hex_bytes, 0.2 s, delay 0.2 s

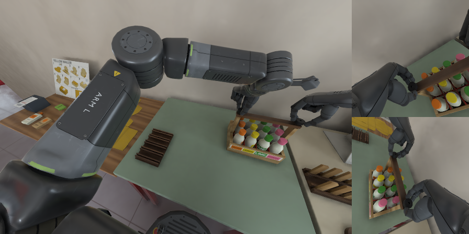R 452 316 301, 0 100 0, -48 0 88, 22, tips 14 29 125, 24 65 126, 6 65 126, -10 40 61, -22 40 55. L 263 316 369, 0 100 0, -24 0 -97, 21, tips 15 -28 124, 23 -64 125, 6 -65 125, -9 -40 61, -21 -40 56. Base. Camera 513, -2 69 72, 100 2 0

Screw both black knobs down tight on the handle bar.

7FA8037FC80B80AC67EED800800800800800800800800800800800800800800800806801807801801C67EF280080080080280D8008008008007F47F47F4800800800800800800
